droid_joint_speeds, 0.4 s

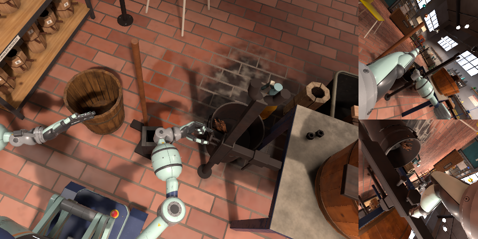R joints 73 29 -80 66 -5 -90 -20, 718 -408 642, 4 -99 12, 90 -2 -43, 43, tips 15 7 124, 15 86 125, 7 44 74, -10 41 66. L joints 98 64 -101 130 145 9 36, 468 47 800, -10 -100 0, -99 10 3, 28, tips 55 -104 75, 26 -140 101, 5 -154 102, -18 -145 97. Torso joints 14. Camera 291 -354 1719, 39 8 -92, 36 -93 7

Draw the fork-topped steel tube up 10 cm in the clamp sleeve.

[-0.01, 0.03, 0.00, 0.01, 0.00, 0.03, -0.01, 0.55, 0.000, 0.000, 0.000, 0.000, 0.000, 0.000, 0.000, 0.000, 0.000, 0.000, 0.000, 0.000, 0.00, 0.00, 0.00, 0.00, 0.00, 0.00, 0.00, 0.70, 0.000, 0.000, 0.000, 0.000, 0.000, 0.000, 0.000, 0.000, 0.000, 0.000, 0.000, 0.000, 0.000]
